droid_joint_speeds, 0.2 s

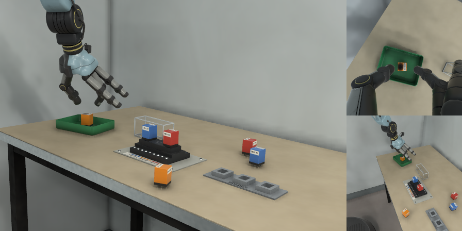R joints -31 35 -3 110 -3 11 93, 704 351 103, 38 17 -91, 47 -88 3, 49, tips 0 -37 176, 30 122 160, 0 35 178, -30 121 160. Torso joints 480. Camera -39 -765 347, 70 68 -21, 70 -71 4

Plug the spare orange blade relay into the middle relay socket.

[0.38, -0.29, 0.18, 0.33, 0.02, -0.02, -0.25, 0.67, 0.000, 0.000, 0.000, 0.000, 0.007, -0.007, 0.000, 0.000, 0.000, 0.000, 0.000, 0.000, 0.000]
